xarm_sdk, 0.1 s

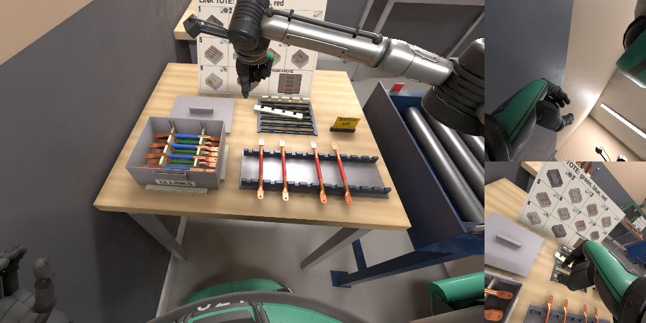R 571 -108 159, 0 1 -100, 93 -38 0, 5, tips 15 33 125, 15 61 126, 6 44 74, -10 40 66, -22 39 59. L 205 245 193, 65 -45 61, -16 -87 -46, 21, tips 15 -29 124, 21 -64 126, 4 -65 125, -12 -65 122, -28 -67 110. Base. Head -10 49. Camera 114 -13 480, 58 -11 -81, -17 -99 1
right.set_servo_cartesian([571.4, -107.8, 159.2, 180.0, -0.6, 67.9])
right.set_gripper_position(42)
right.move_thumb(14.8, 32.6, 124.6)
right.move_index(15.4, 61.0, 125.7)
right.move_middle(6.5, 43.9, 74.3)
right.move_ring(-9.9, 40.0, 65.8)
right.move_little(-21.5, 38.9, 59.2)
left.set_servo_cartesian([204.9, 244.6, 192.8, -37.0, -39.7, -164.9])
left.set_gripper_position(184)
left.move_thumb(15.1, -28.9, 124.3)
left.move_index(21.0, -64.5, 125.6)
left.move_middle(4.1, -65.0, 125.4)
left.move_ring(-12.4, -65.3, 121.7)
left.move_little(-27.8, -67.4, 109.6)
base.move(0.0, 0.0, 0.0)
head.move(-9.6, 48.7)

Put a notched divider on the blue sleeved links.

right.set_servo_cartesian([571.6, -107.7, 158.4, 179.9, -0.6, 67.9])
right.set_gripper_position(40)
right.move_thumb(14.7, 32.7, 124.6)
right.move_index(15.3, 61.9, 125.7)
right.move_middle(6.4, 43.9, 74.5)
right.move_ring(-9.9, 39.8, 65.2)
right.move_little(-21.2, 38.7, 58.4)
left.set_servo_cartesian([205.0, 244.8, 192.7, -37.0, -39.7, -164.9])
left.move_thumb(15.2, -29.0, 124.4)
left.move_little(-27.8, -67.3, 109.6)
